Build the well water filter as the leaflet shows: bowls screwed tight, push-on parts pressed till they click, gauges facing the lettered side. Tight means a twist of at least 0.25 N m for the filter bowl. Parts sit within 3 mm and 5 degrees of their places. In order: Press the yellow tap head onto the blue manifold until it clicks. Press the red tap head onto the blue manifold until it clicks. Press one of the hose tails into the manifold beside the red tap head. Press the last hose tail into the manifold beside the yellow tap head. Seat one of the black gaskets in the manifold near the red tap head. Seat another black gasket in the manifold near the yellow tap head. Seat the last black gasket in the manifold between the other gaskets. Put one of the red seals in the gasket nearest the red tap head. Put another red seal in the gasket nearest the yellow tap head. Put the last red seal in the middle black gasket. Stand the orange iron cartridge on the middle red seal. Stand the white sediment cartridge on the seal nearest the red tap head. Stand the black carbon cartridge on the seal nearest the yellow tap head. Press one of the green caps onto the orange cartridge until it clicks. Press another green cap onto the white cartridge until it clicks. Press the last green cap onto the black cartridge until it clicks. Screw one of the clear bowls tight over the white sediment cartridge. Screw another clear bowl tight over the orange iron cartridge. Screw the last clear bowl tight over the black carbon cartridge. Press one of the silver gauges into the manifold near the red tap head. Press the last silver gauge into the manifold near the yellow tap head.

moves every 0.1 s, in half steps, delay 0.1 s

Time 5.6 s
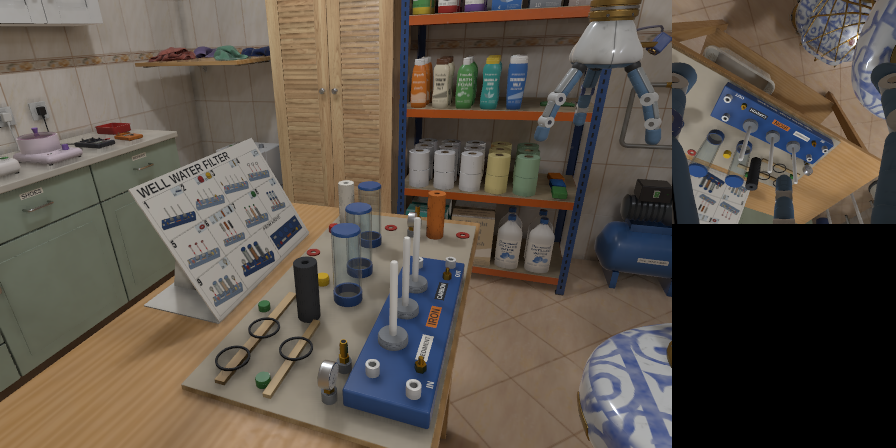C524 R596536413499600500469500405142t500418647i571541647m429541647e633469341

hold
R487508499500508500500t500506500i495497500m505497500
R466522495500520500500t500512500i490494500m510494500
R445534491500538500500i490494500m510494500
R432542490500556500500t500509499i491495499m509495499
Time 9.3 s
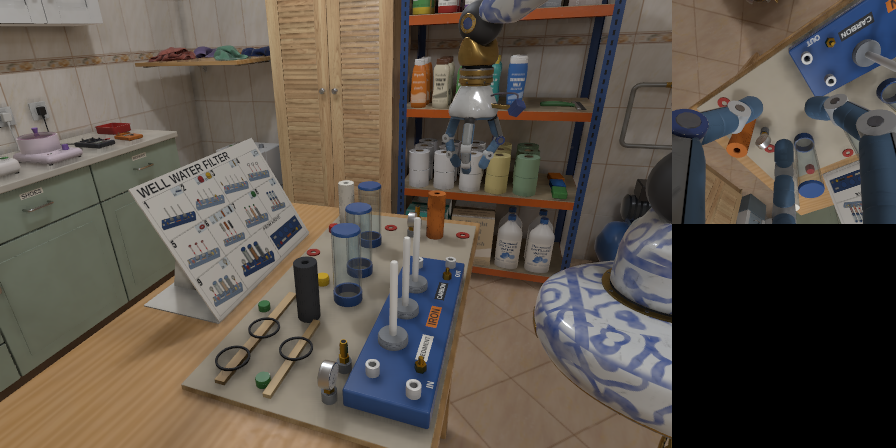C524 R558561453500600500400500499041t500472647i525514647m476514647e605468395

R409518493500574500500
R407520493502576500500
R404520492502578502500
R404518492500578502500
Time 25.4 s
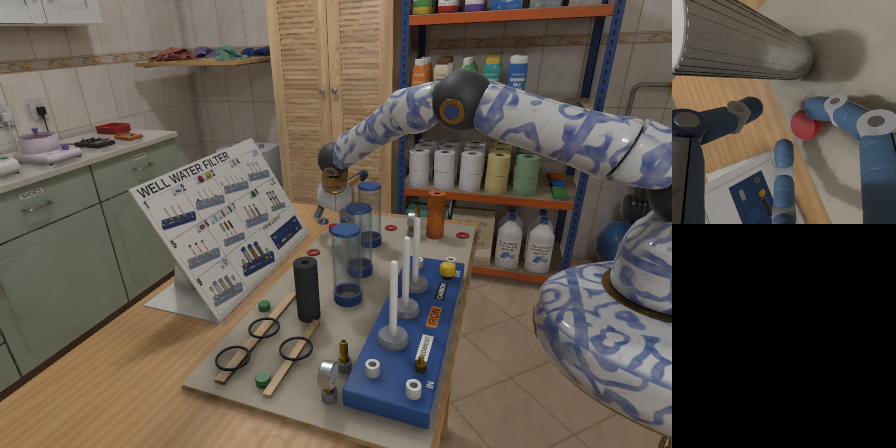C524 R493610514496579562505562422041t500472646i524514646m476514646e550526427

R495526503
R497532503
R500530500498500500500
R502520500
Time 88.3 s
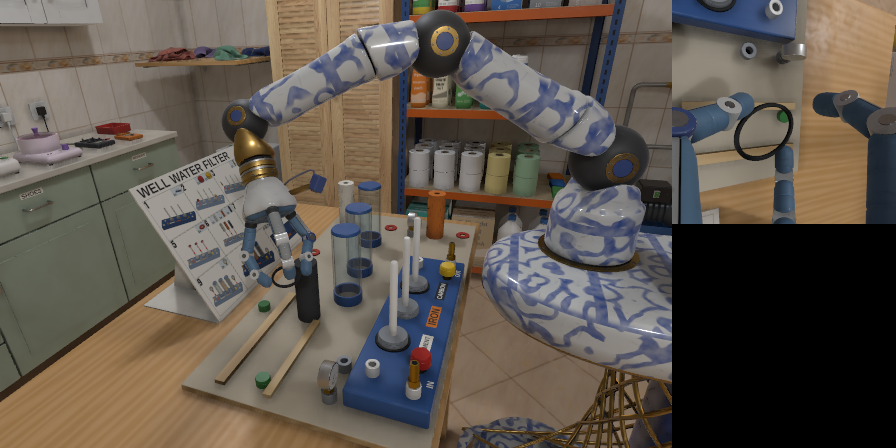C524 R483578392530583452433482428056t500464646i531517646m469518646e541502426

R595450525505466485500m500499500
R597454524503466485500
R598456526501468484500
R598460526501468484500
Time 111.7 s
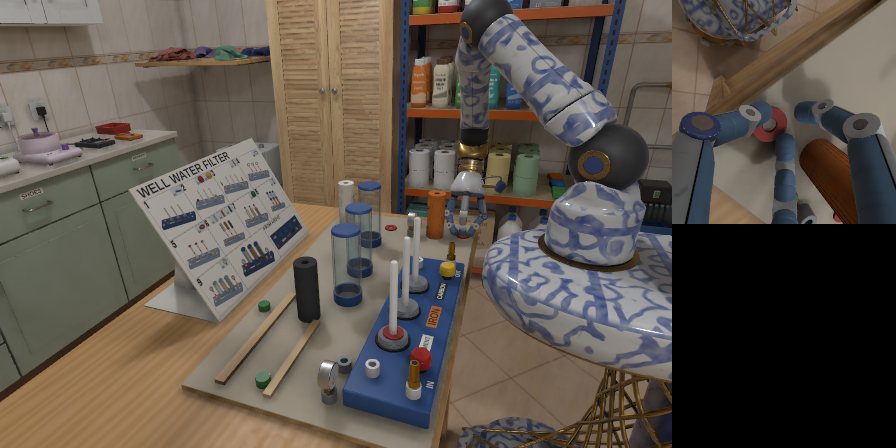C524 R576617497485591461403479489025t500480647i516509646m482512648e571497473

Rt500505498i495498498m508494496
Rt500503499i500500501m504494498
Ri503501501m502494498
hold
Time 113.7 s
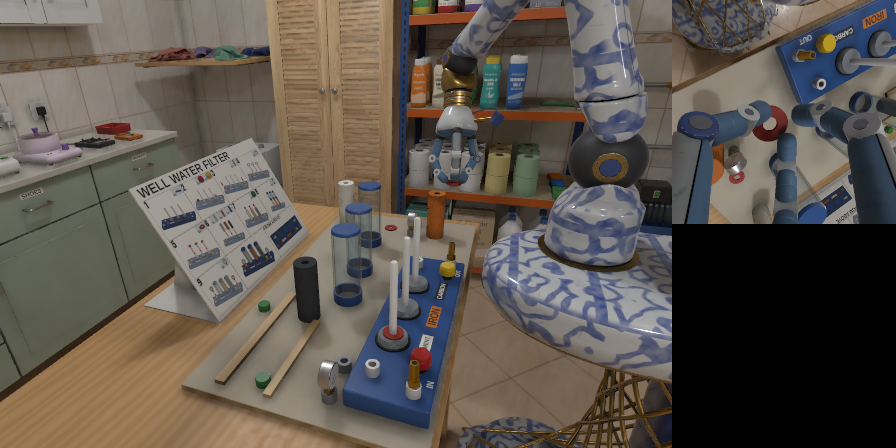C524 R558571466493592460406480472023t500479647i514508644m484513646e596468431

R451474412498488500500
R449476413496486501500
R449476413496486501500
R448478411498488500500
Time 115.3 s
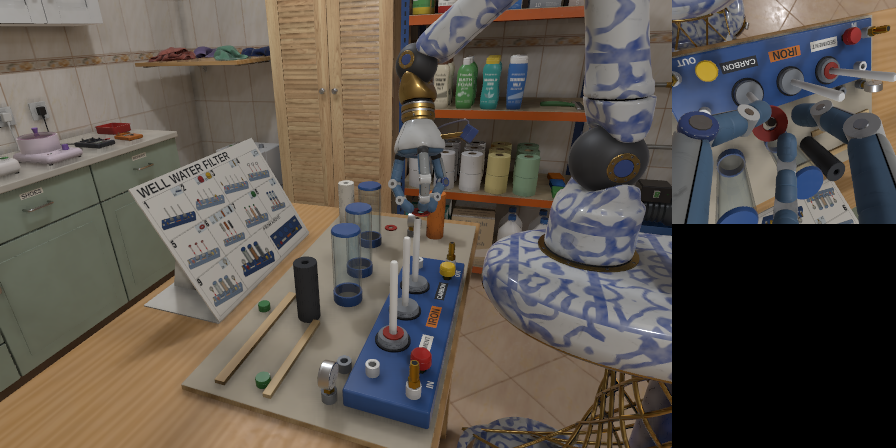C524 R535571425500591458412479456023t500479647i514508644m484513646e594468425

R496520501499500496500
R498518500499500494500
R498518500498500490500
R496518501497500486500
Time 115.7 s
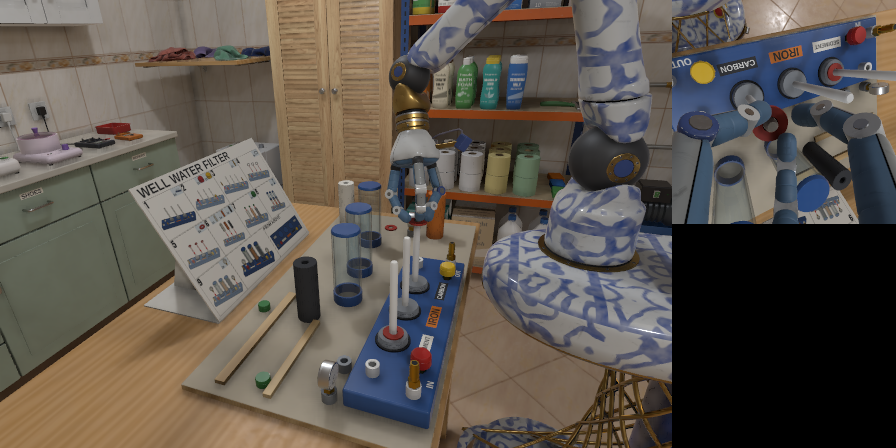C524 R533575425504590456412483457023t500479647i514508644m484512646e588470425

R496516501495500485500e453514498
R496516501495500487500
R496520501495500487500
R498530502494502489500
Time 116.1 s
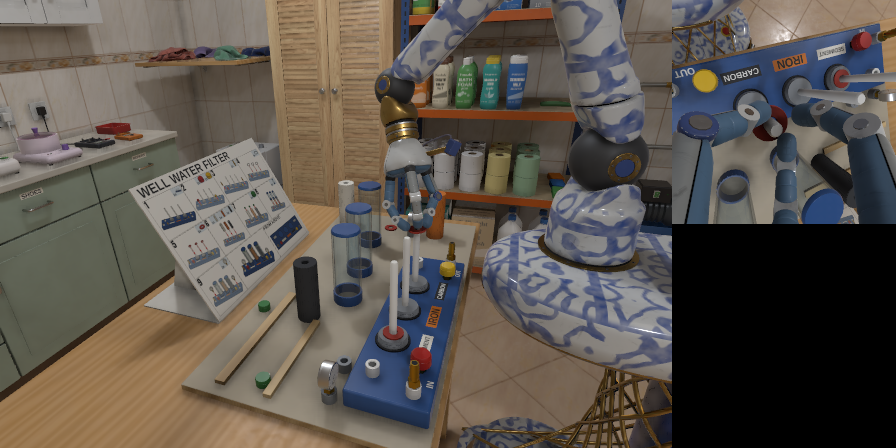C524 R533580425515587453410492457023t500479647i514508644m484512646e578473425

R499542504491502494500
R501552504489502496500
R500558502489502496500
R500560502493502497500
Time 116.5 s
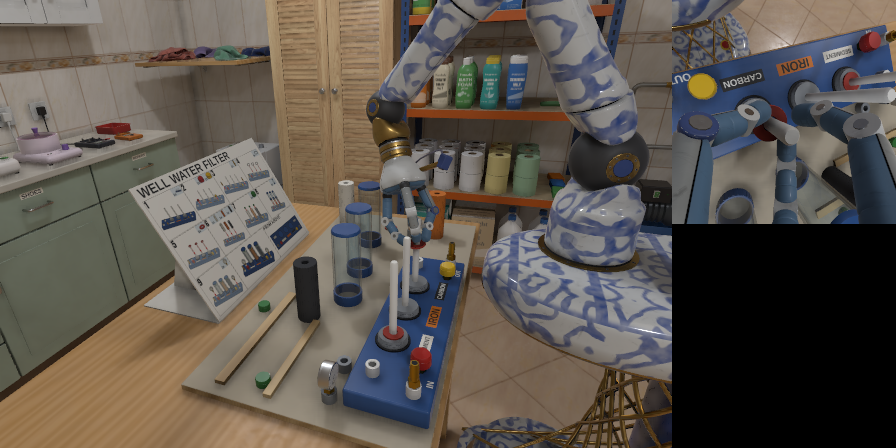C524 R533589426517583447409493459023t500479647i514508644m484512646e566479429

R500560502
R502556500
R502548500
R502528500
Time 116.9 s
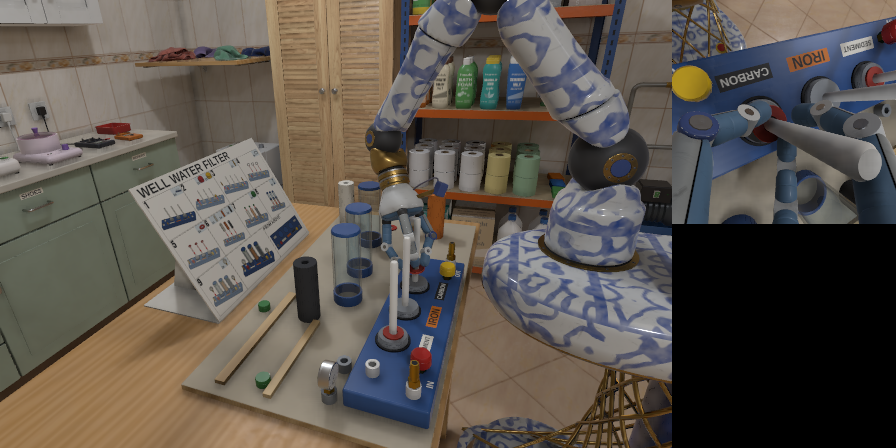C524 R533602426518581445409493459023t500479647i514508644m484513646e558485432

hold
hold
hold
Rt500502499
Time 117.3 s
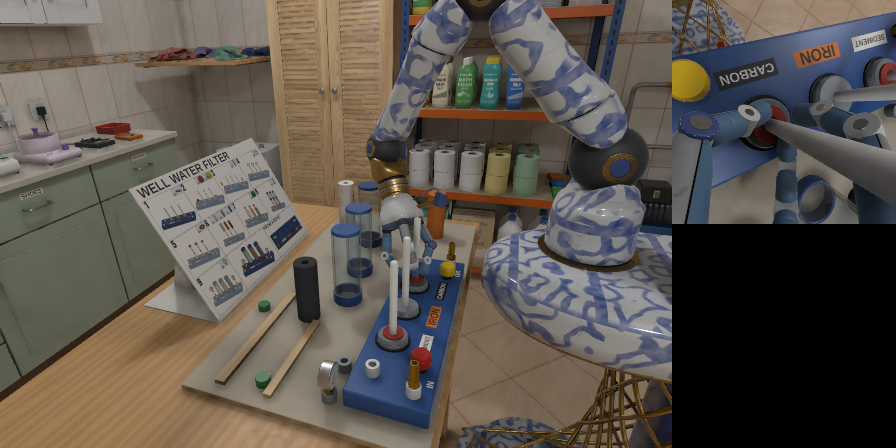C524 R533604426518582445409492459022t500480647i514508644m484513646e557486432

Rt500500499i502502501m500496499
Rt500495500i507505502m495499500
Rt500492500i510506502m492501500
Ri509505501m491502500
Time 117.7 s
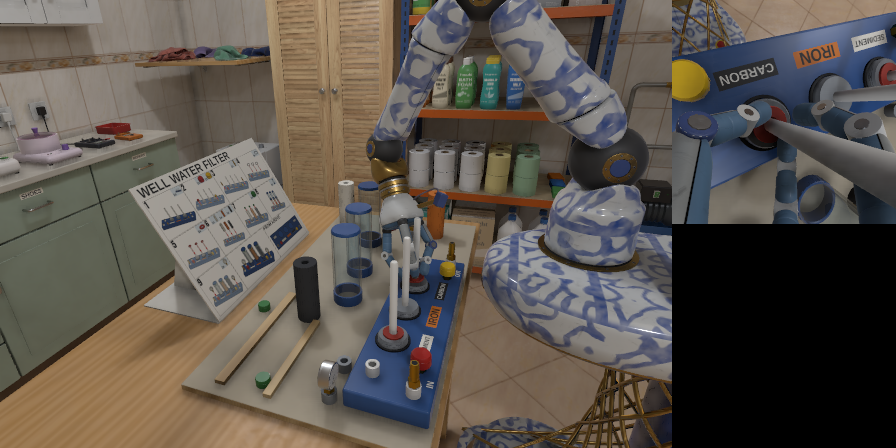C524 R533604426518582445409492459028t500477646i518510646m482513646e557486432

Rt500495500
Rm497501500
hold
hold
hold
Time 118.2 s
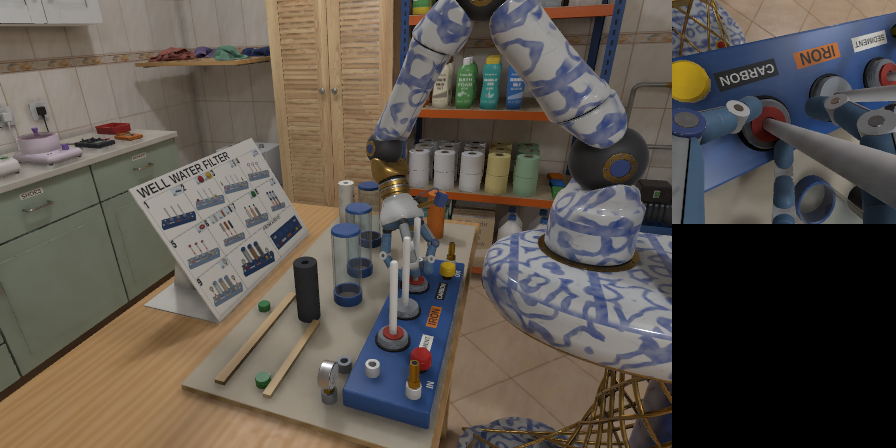C524 R533604426518582445409492460042t500471646i525514646m475514646e557486432

hold
R500468500
R498430500e541466481
R500402500e561456477
R498386500
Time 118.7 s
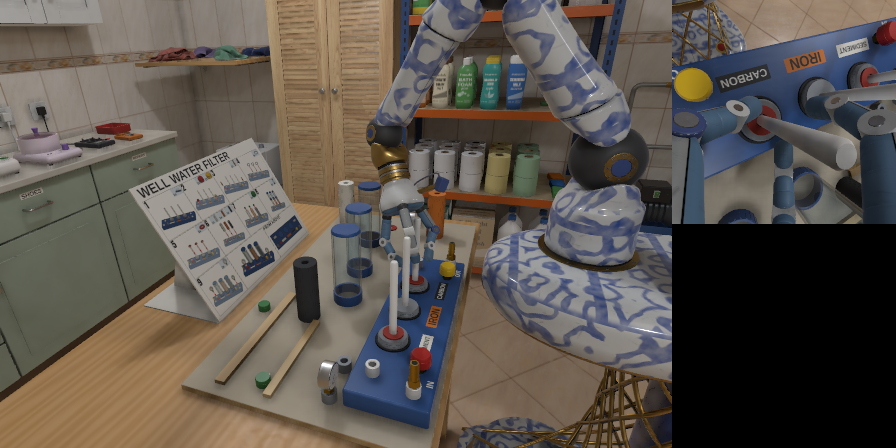C524 R533588426517582445409492460042t500471646i525514646m475514646e566479429

R498376500
R500376502
R501394512
R499414525498496500500
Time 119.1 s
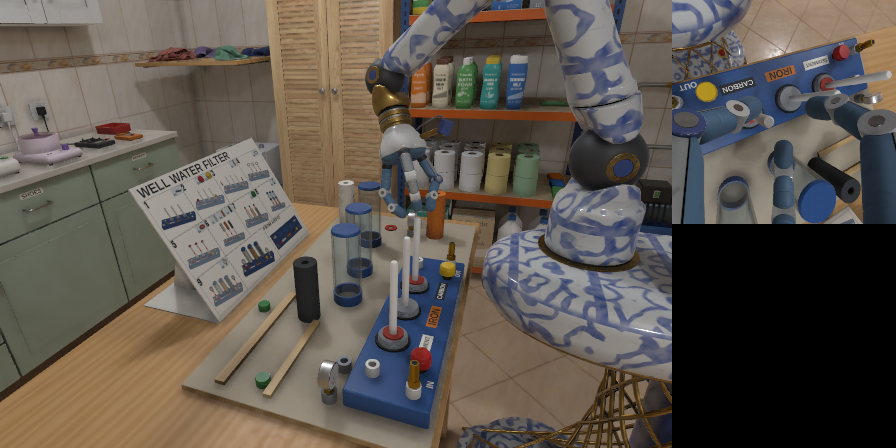C524 R533565427517582446409492460042t500471646i525514646m475514646e582472426

R497440544498494502500
R498464560501494504500
R498490584503492505500
R500510604504490507500
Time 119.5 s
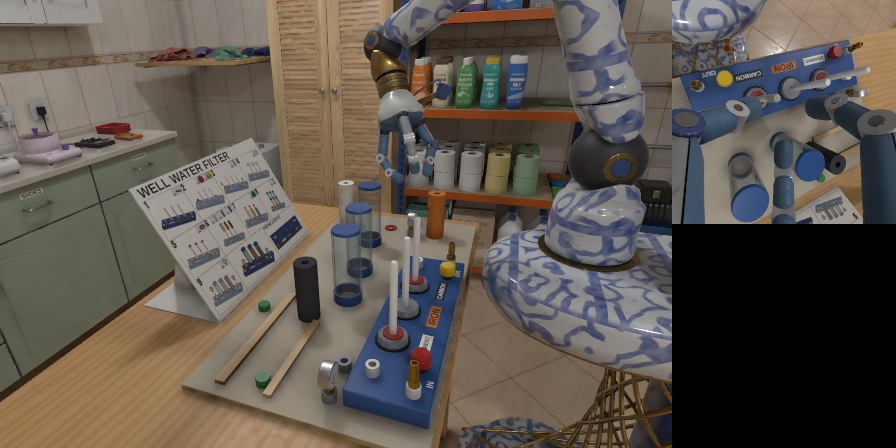C524 R532557440517584448411490455042t500471646i525514646m475514646e581472429

R498524615504490509500
R499528621504490509500
R500530623504490509500e449536548
R500532623506488511500
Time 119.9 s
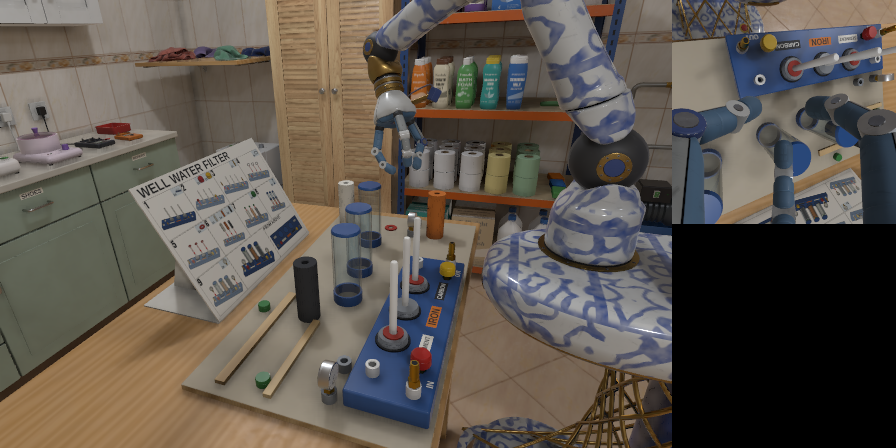C524 R532562466515586450416485449042t500471646i525514646m475514646e571478439

R499532621506488511500
R500530623506490509500
R499534621506490509500
R500538615506490511500
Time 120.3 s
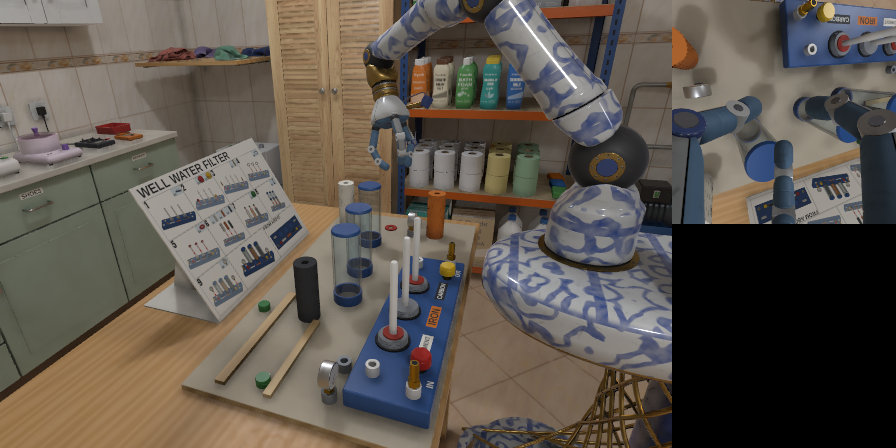C524 R532570496512588455422480440042t500471646i525514646m475514646e563489455

R500548596506490509500
R498564576506492507500e480556549
R499582553505494505500
R501598535
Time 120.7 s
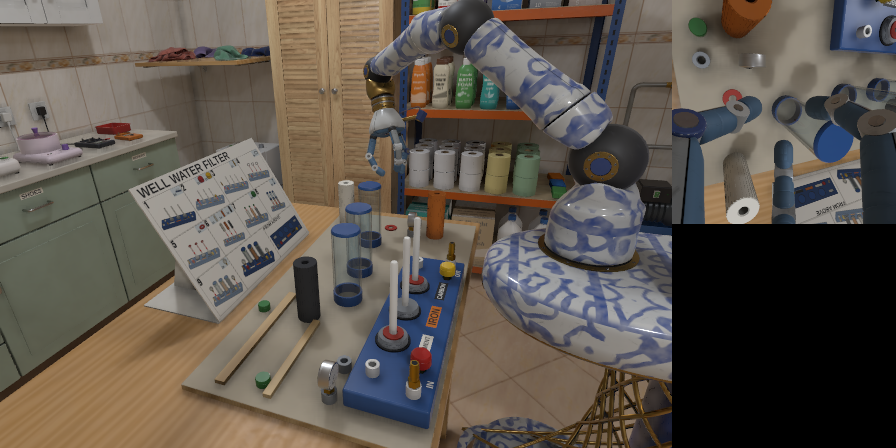C524 R532585511511590458427479435042t500471646i525514646m475514646e559502467

R499610516
R499612504
R500594500502500502500
R500568500e486528503
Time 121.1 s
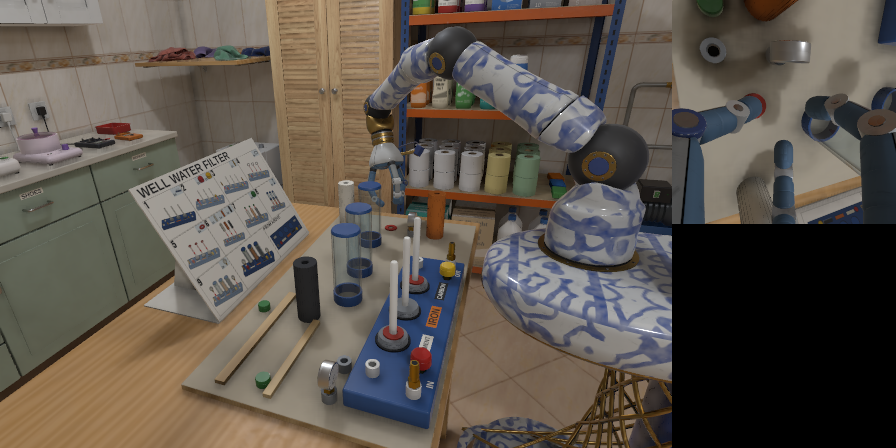C524 R532605512511590458427479435042t500471646i525514646m475514646e556513473

R502536498
R500512498
R500500500
hold
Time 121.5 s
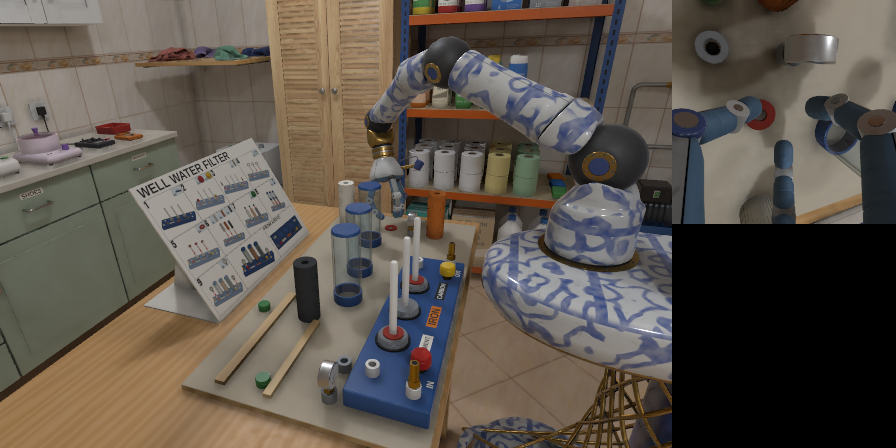C524 R532610512511590459427479435042t500471646i525514646m475514646e554515473

R500502500
R500514500
R500528500502500502500
R500534502
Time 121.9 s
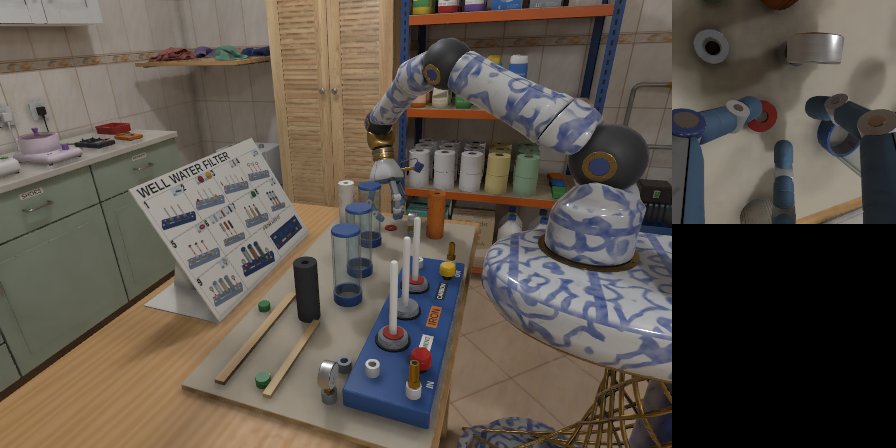C524 R532613512510591459427479435042t500471646i525514646m475514646e554516474

R500530500
R500518500
hold
hold
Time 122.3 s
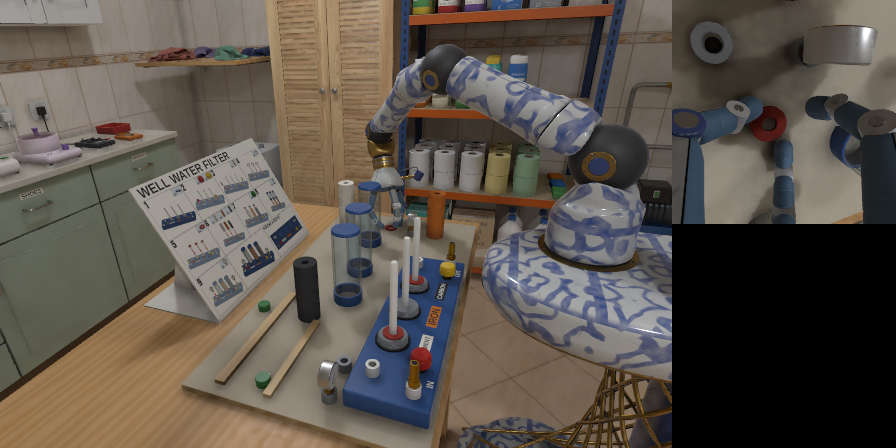C524 R532617512510591460427479435042t500471646i525514646m475514646e553518474

R500502500t500504500i496498500m504498500
Rt500510500i491495500m509495500
Rt500511500i490495500m510494500
Rt500508500i493496500m507496500
Rt500503499i495497498m505497498
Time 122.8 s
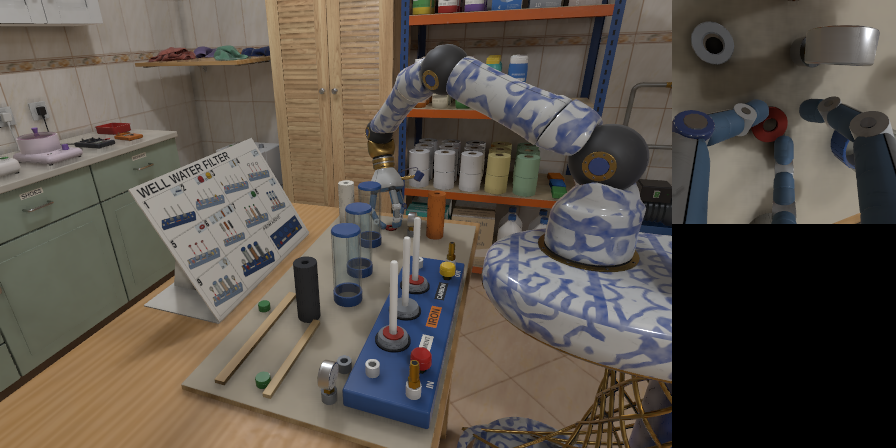C524 R532617513510591460427479435026t500479647i517510646m481512647e554518474

Rt500506497i493496496m509494495
hold
hold
R502500500t500505498i499500500m506493497
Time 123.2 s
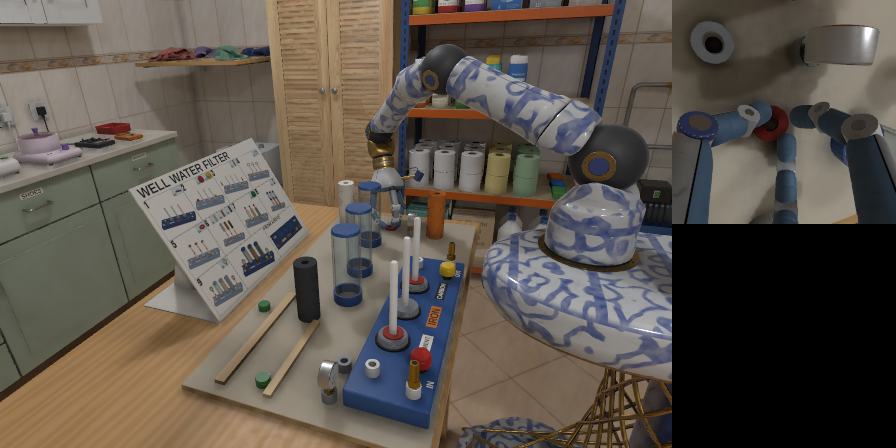C524 R532617513510591460427479435020t500480646i511506643m484513646e553518474

Rt500504498i502501501m504494497
Rt500503499m503494498
Ri504502502m502495499
R500494500
R500466498i502501501
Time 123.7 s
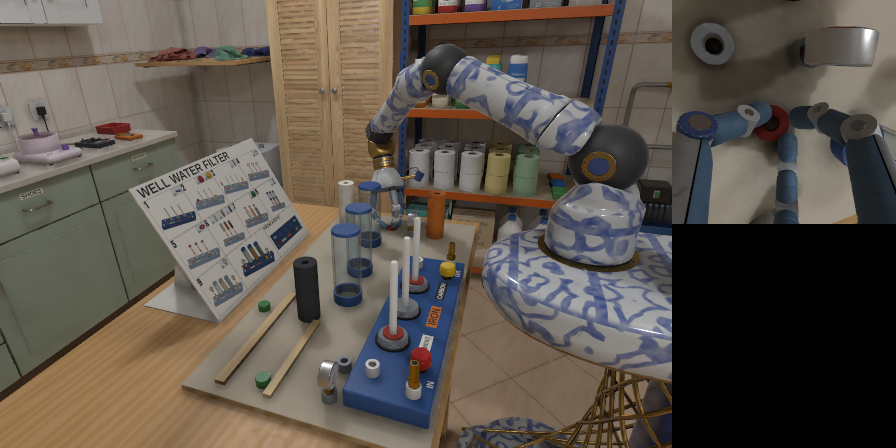C524 R532617512510591460427479435022t500479646i513507644m484513646e554518474

R499434496t500503499
R500410490
R499400484
R498396474e514442460
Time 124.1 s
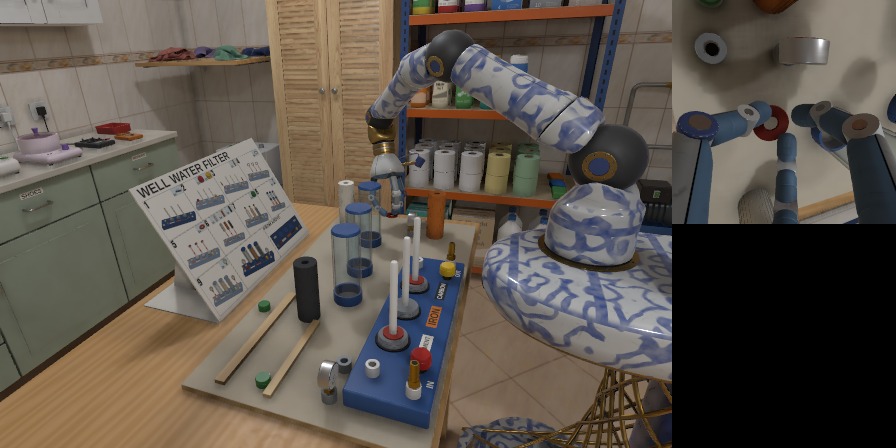C524 R532602511510591460427479435022t500479646i514508645m484513646e557507469

R500398461e515440454
R497404446498496498500e517438447
R496412435500490500500
R496424425500482500500
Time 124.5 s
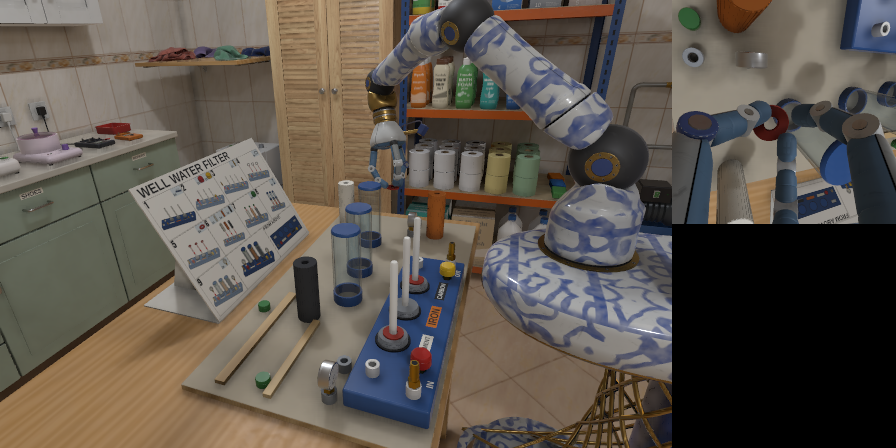C524 R531580501510591461428479433022t500479646i514508645m484513646e561492457

R496432415500474500500
R494442407500470500500
R493450401502470500500
R495460399502472500500
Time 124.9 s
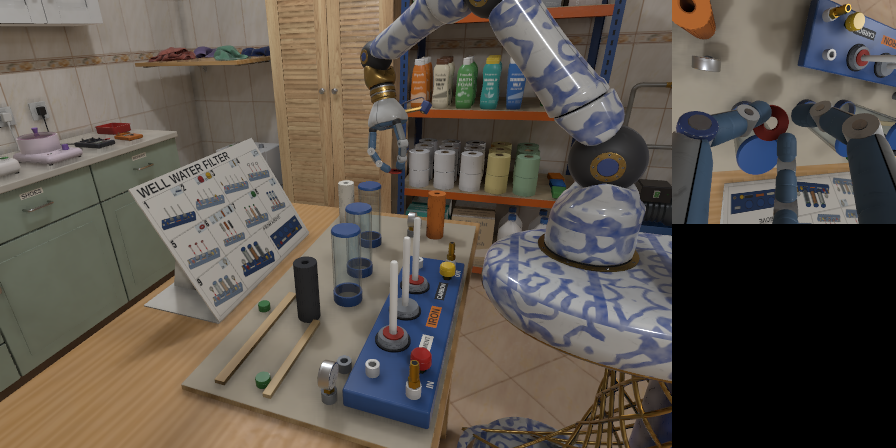C524 R531567482516592465442480421022t500479646i514508645m484513646e569480443

R496468395500472498500
R495476393498470498500
R493480391498470498500
R493484391498472498500
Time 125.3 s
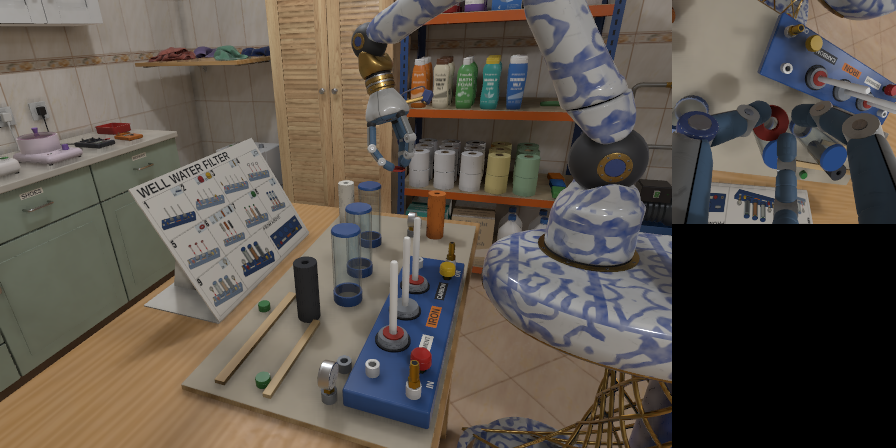C524 R530560459524592470461481410022t500479646i514508645m484513646e577474432

R495488391498472498500
R495492391497472497500
R495496391497472497500
R495504391497474497500
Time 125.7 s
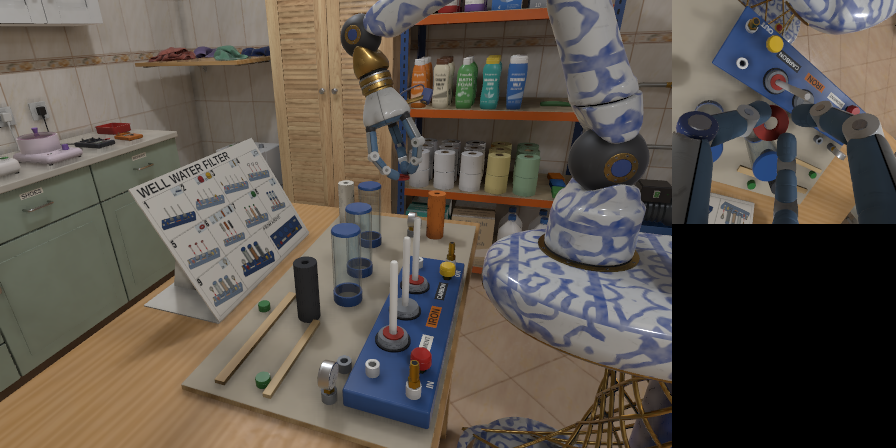C524 R529558436531592475480481404022t500479646i514508645m484513646e581472425

R495512393495478497500
R496526405496486499500e488504472
R498538423
R497546449
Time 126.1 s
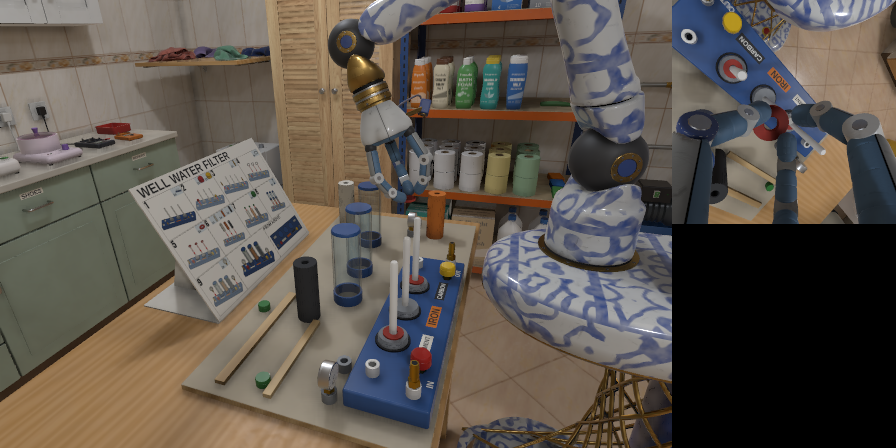C524 R528562414536591479494480402022t500479646i514508645m484513646e579472419

R499548476
R500530490
hold
hold
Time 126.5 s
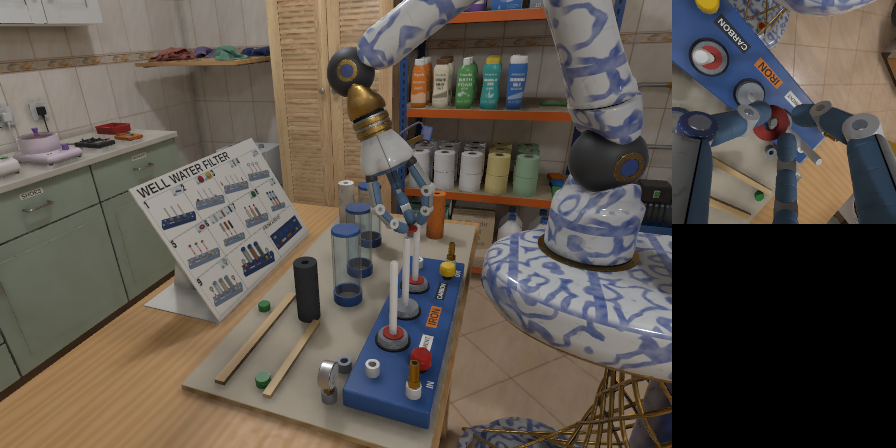C524 R528570408536591478494479402022t500479646i514508645m484513646e576473418

hold
hold
hold
R498508492502500500500
R497516484
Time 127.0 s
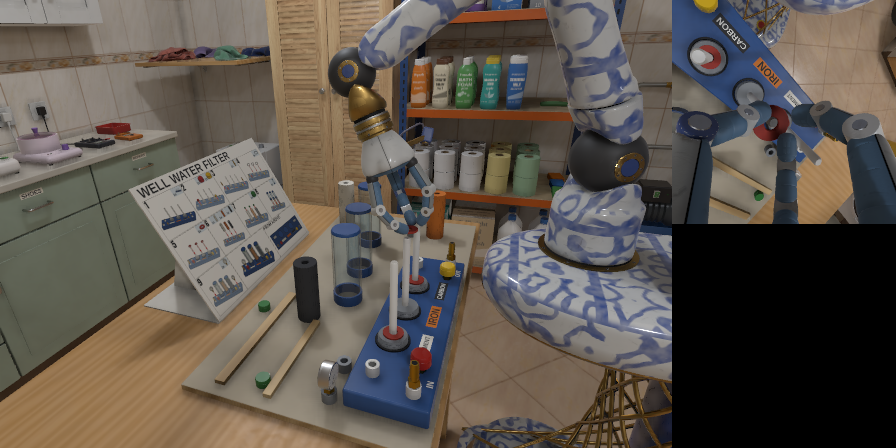C524 R528570408535591478494479402022t500479646i514508645m484513646e576474418

R497520488502500502500
R499520496
R500518500503500495500
R498518498508500490500
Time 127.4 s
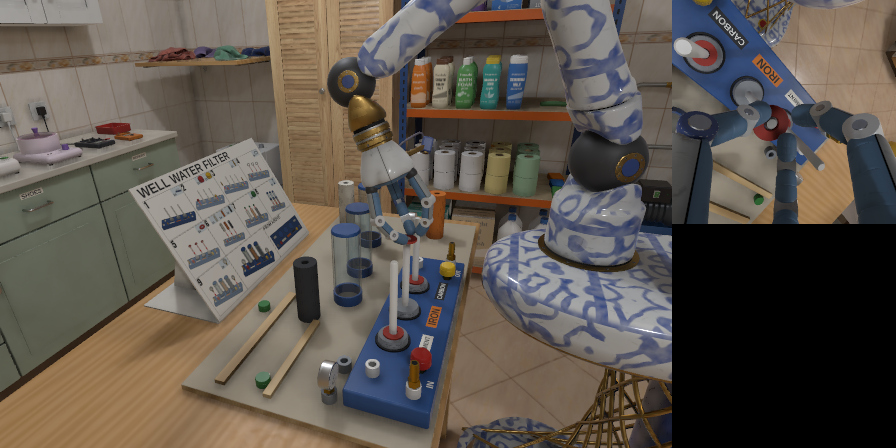C524 R528574406536591480494481402022t500479646i514508645m484513646e573475417

R495518497510500488500
R497516497510500488500
R498516498512500487500
R498520498510500488500
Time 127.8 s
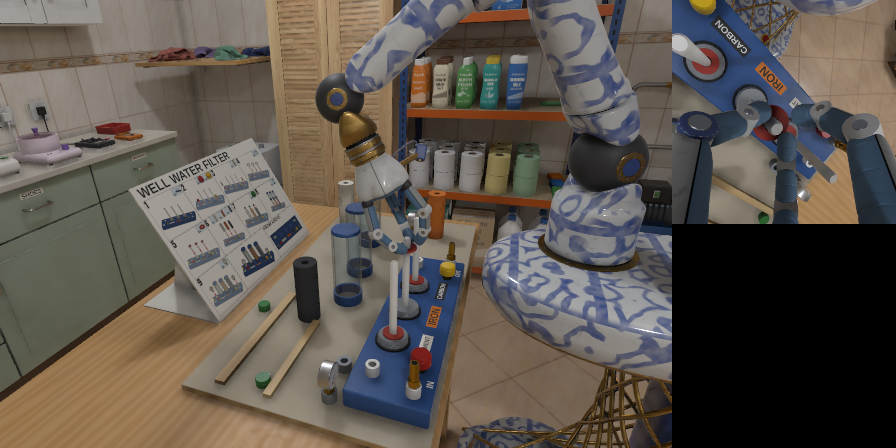C524 R527578406544589486492488401022t500479647i514508645m484513646e566479414

R498528498506500489500
R498536500504500489500
R496548501499502488500
R496560501497504486500
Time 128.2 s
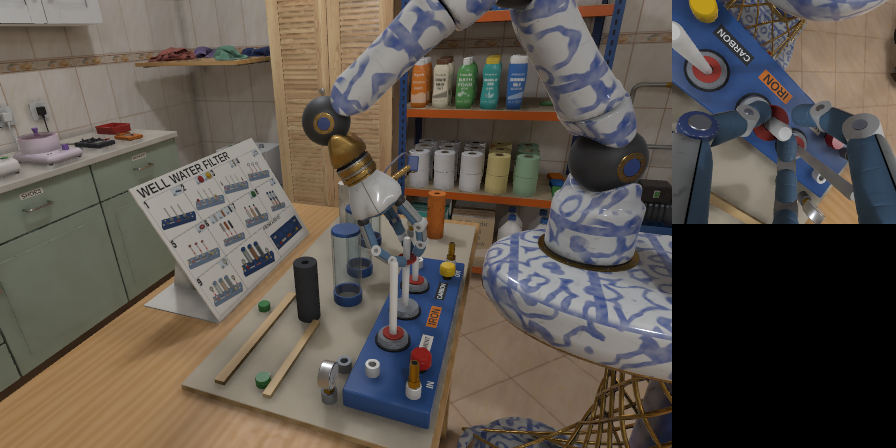C524 R527585406552585490491494401022t500479647i514508645m484513646e557485413

R498564500
R500564500500500498500
R502560500
R500552502e478526490
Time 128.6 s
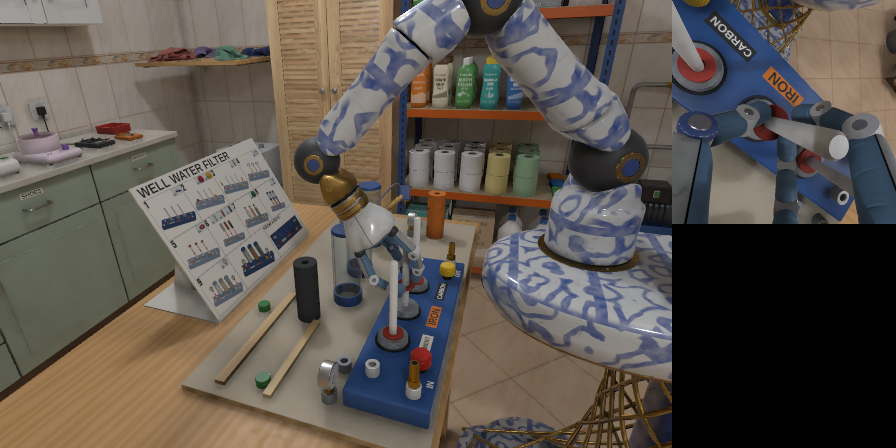C524 R526599406557581488490493401022t500479647i514508645m484512646e548493413

R502530502e488514492
R502508500
hold
hold
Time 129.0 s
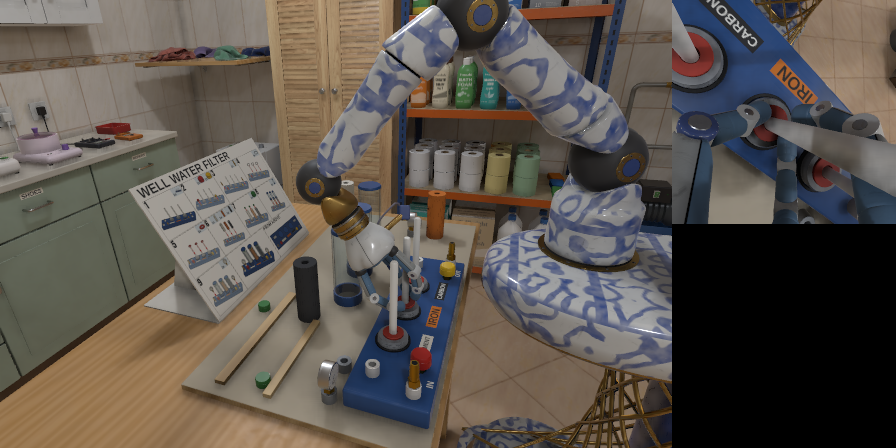C524 R526604406557582488490493401022t500479646i514508645m484512646e547495412

Rt500502499i501501500m501496498
Rt500498499i505503501m497499499
Rt500493500i510506502m493501500
Rt500492501i510506502m492502501
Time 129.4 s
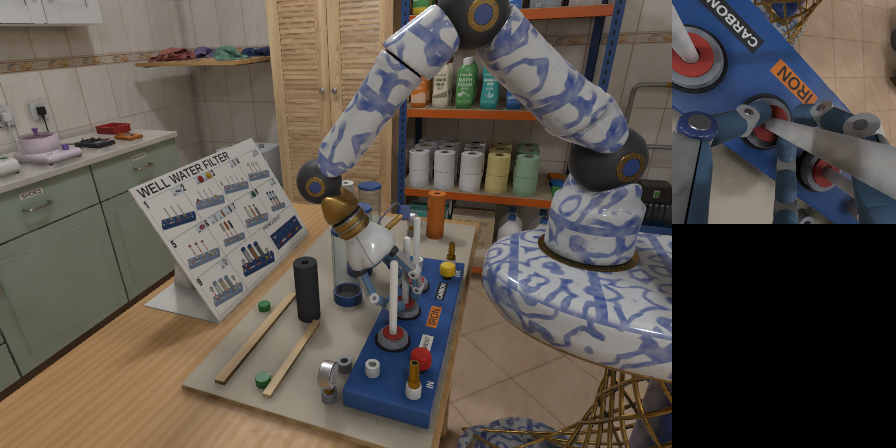C524 R526604406556582488490493401025t500479646i516509645m482512646e547495412

Rt500494501m493503501
Ri504502500
hold
hold
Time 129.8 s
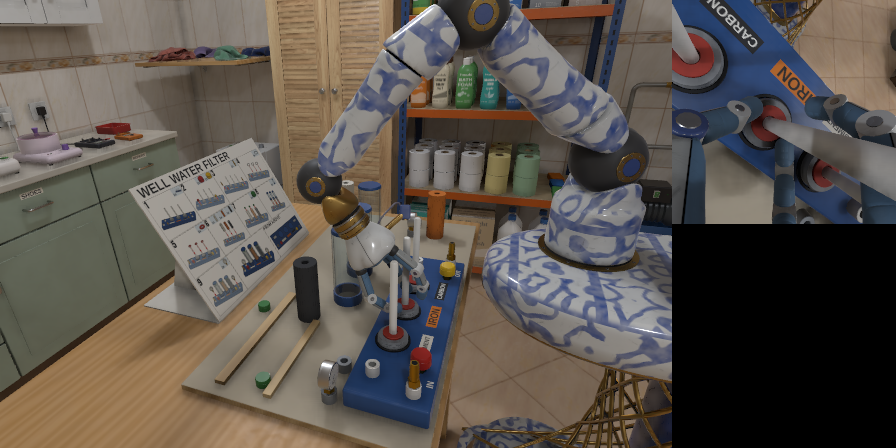C524 R526604406556582488490493401041t500471647i525514646m477514646e547495412

Rm496501501
hold
Rm496502501
Rm495502501
hold
R500484500m495502501
R500454500m494502501
R500420500505504503500t500495500i504503500m495503500
R500396500508510507500t500493500i506503500
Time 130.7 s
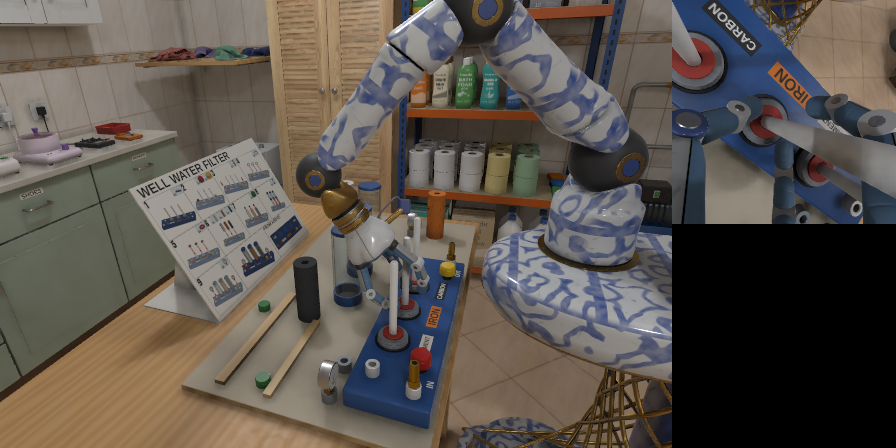C524 R526597406556582488489493401044t500471647i525514646m472516647e552489412

R500382498510514508500i505503500
R500378500513516512500
R501388506513516512500
R505402513512516510500
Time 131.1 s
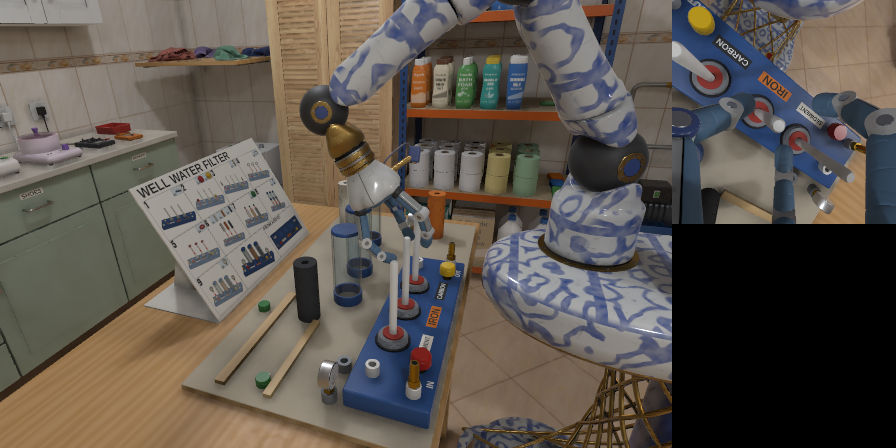C524 R526572406547588490479500402055t500465647i530518646m469518647e569477414

R509424525510514508500
R514450538508512507500
R520476557508512507500
R527500578508514509500
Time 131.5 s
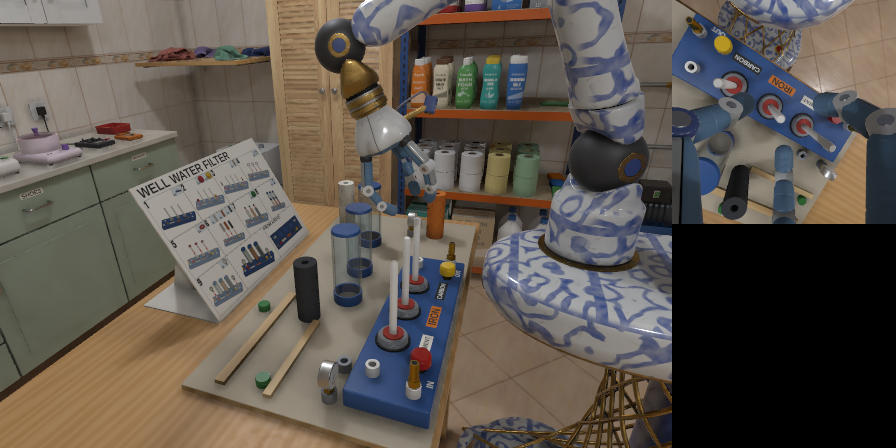C524 R529558413540591491468505405055t500464647i531518647m469518647e580472417

R533518595510516510500
R536528603511518512500
R537534607511520514500
R537536609512520516500
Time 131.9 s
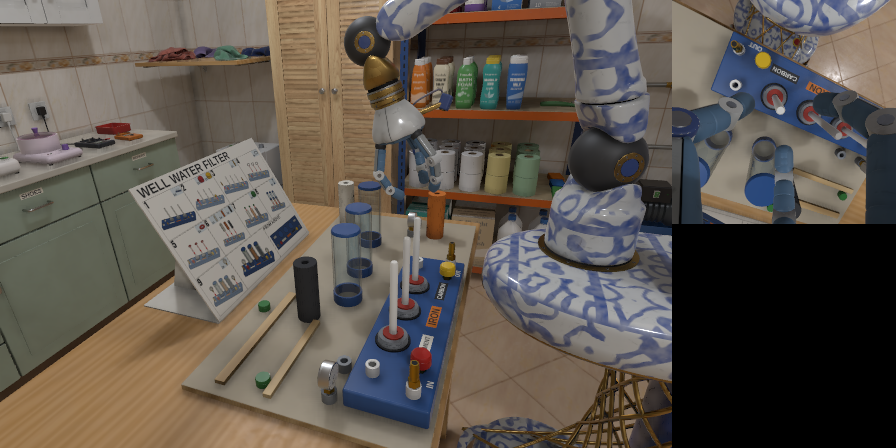C524 R537564436530595493454508412055t500464647i531518646m469518647e588469422

R538538611512520516500
R539536608511520514500
R537536609509520514500
R537538609510522516500
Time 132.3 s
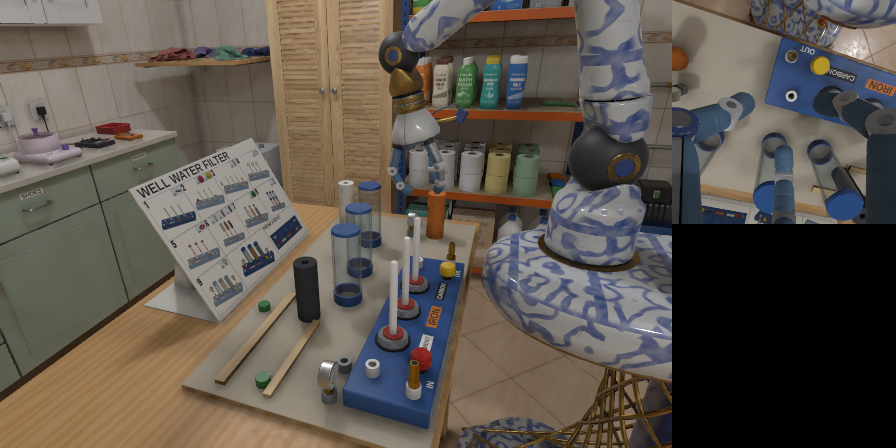C524 R545572460518598495440507421055t500464647i531518646m469518647e592469426

R538538611510522516500
R540538610510522516500e478508523
R537536607507520515500
R534534603507518513500
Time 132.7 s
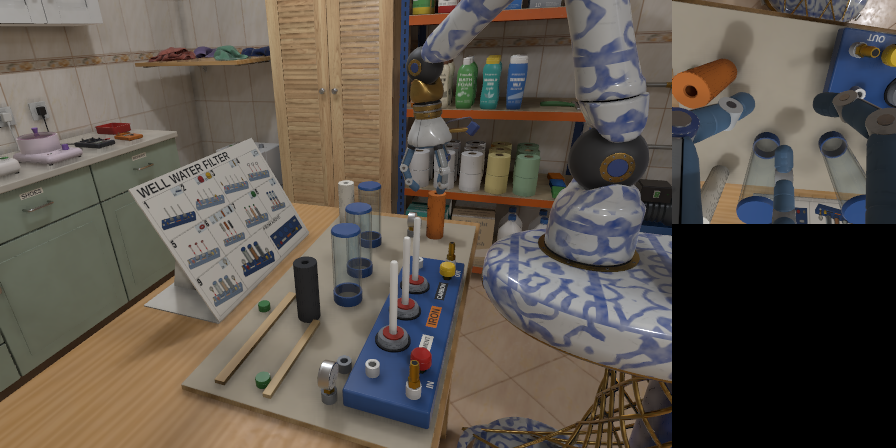C524 R552580481507600497428503431055t500464647i531518646m469518647e587470432

R532532591506514511500
R526526572
R514516548
R507508521
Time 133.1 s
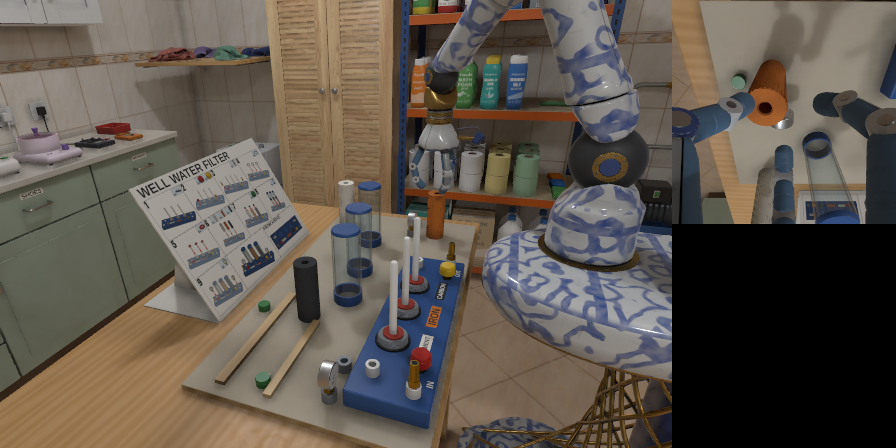C524 R558586499501600499423500437055t500464647i531518646m469518647e581474441

hold
hold
R498498500
R498510500500502502500
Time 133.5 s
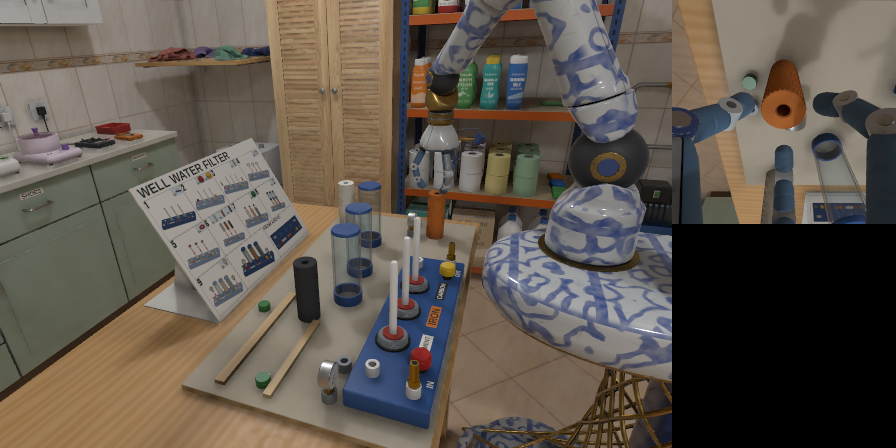C524 R559586500501600500423501437055t500464647i531518646m469518647e581474441

R500530500
R502544500
R502546500
R502534500
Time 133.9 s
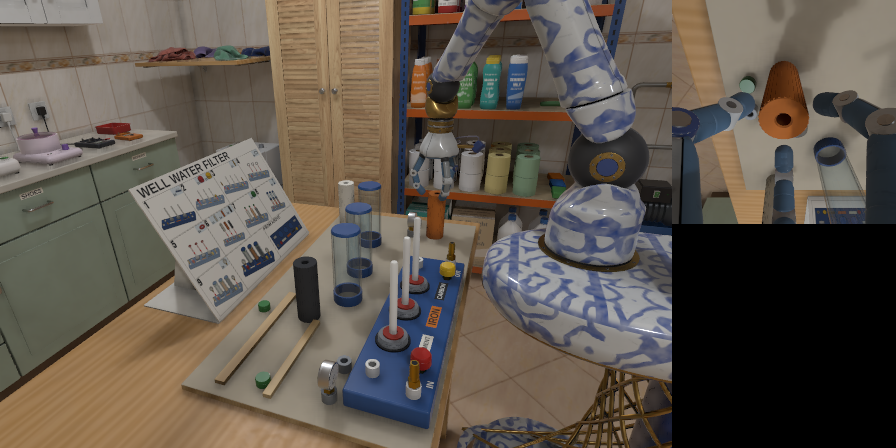C524 R558593500500600500422500437055t500464647i531518646m469518647e578477445

R500516500
hold
hold
Rt500506500i496498500m505497500
hold
